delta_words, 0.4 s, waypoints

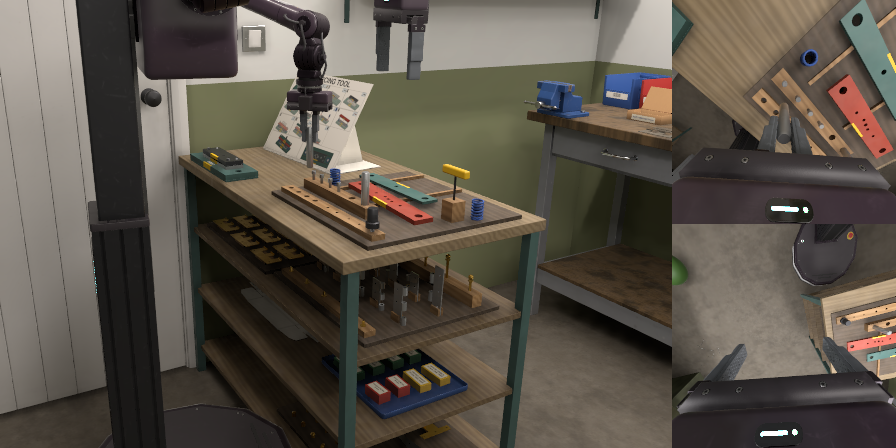R 103 124 1157, 0 100 0, -34 0 94, 110. L -65 374 1782, 0 100 0, 96 0 -28, 18. Base. Camera 1361, 0 33 95, 100 -1 0

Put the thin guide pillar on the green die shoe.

R right 0 L left 75 down 2 away 88 ccw 29 close 18 B500500500
